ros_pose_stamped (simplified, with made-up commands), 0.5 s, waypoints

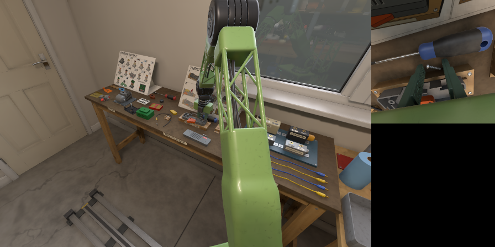R 845 -108 2, 0 0 -100, -70 -72 0, 36. Head -12 38. Camera 25 177 652, 77 -16 -61, -21 -98 0
pose: {position: {x: 0.8449, y: -0.1080, z: 0.0021}, orientation: {x: 0.926, y: -0.377, z: 0.001, w: 0.000}}
gripper: {position: 0.0364}
head: {pan: -0.209, tilt: 0.661}

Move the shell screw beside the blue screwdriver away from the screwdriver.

pose: {position: {x: 0.8449, y: -0.1080, z: -0.0012}, orientation: {x: 0.926, y: -0.377, z: 0.001, w: 0.000}}
gripper: {position: 0.0245}
head: {pan: -0.211, tilt: 0.661}
